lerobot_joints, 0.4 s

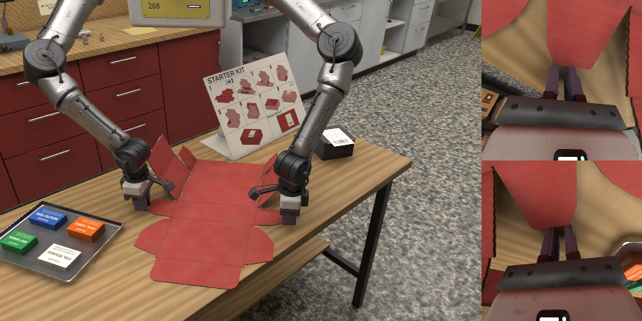R joints 62 13 -120 75 70 -52 -10, 436 -60 13, -4 -1 -100, 100 -9 -4, 13. L joints 64 43 -121 73 82 -40 -51, 458 367 13, -4 1 -100, -100 1 4, 13. Torso joints 530. Base. Camera 1319 316 740, -84 -8 -53, -10 100 0
{"right_j1.pos": 62.2, "right_j2.pos": 13.0, "right_j3.pos": -119.9, "right_j4.pos": 74.7, "right_j5.pos": 70.3, "right_j6.pos": -51.7, "right_j7.pos": -9.6, "right_grip.pos": 14, "left_j1.pos": 63.8, "left_j2.pos": 43.1, "left_j3.pos": -121.2, "left_j4.pos": 73.5, "left_j5.pos": 82.2, "left_j6.pos": -40.4, "left_j7.pos": -51.4, "left_grip.pos": 14, "t1.pos": 529.7, "forward.pos": 0.0, "left.pos": 0.0, "turn_left.pos": 0.0}

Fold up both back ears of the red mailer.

{"right_j1.pos": 60.5, "right_j2.pos": 11.4, "right_j3.pos": -114.9, "right_j4.pos": 66.3, "right_j5.pos": 86.5, "right_j6.pos": -57.5, "right_j7.pos": -27.6, "right_grip.pos": 14, "left_j1.pos": 62.8, "left_j2.pos": 39.1, "left_j3.pos": -117.9, "left_j4.pos": 65.2, "left_j5.pos": 95.7, "left_j6.pos": -52.6, "left_j7.pos": -65.6, "left_grip.pos": 14, "t1.pos": 529.5, "forward.pos": 0.0, "left.pos": 0.0, "turn_left.pos": 0.0}
